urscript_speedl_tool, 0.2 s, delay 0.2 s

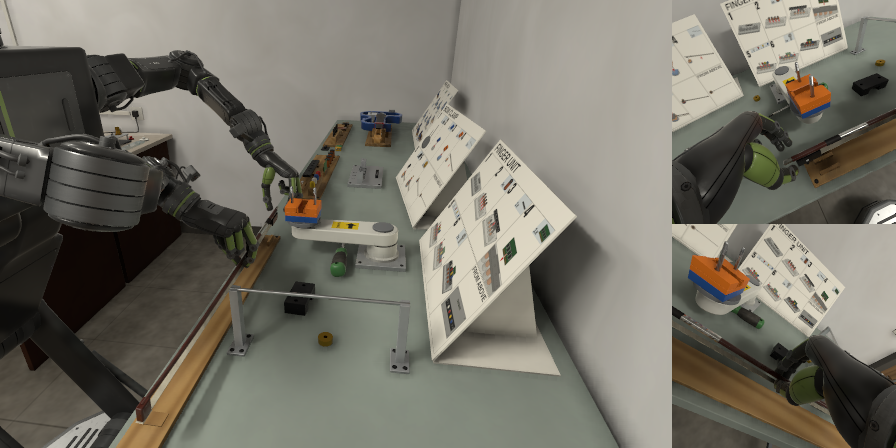R -177 400 696, 26 96 -3, 95 -26 -15, 1, tips 15 38 124, 23 54 125, 6 55 125, -10 43 56, -22 42 51. L -135 390 944, -6 94 -34, -99 0 16, 28, tips 15 -22 125, 24 -65 126, 6 -66 126, -10 -40 66, -21 -39 59. Base. Camera 470, 1 42 91, 100 -1 0

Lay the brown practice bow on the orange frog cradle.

speedl(in_tool([0.000, 0.000, 0.000, 0.00, 0.00, 0.00]), a=5) # right
rq_move(255) # right
set_thumb([0.000, 0.000, 0.000]) # right
set_index([0.000, 0.000, 0.000]) # right
set_middle([0.000, 0.000, 0.000]) # right
set_ring([0.000, 0.000, 0.000]) # right
set_little([0.000, 0.000, 0.000]) # right
speedl(in_tool([0.002, -0.002, 0.001, 0.00, 0.00, 0.00]), a=5) # left
rq_move(203) # left
set_thumb([0.000, -0.020, -0.001]) # left
set_index([0.000, -0.002, -0.001]) # left
set_middle([0.000, -0.002, -0.001]) # left
set_ring([0.000, 0.000, -0.001]) # left
set_little([0.000, 0.000, 0.000]) # left
set_base([0.000, 0.000, 0.00])
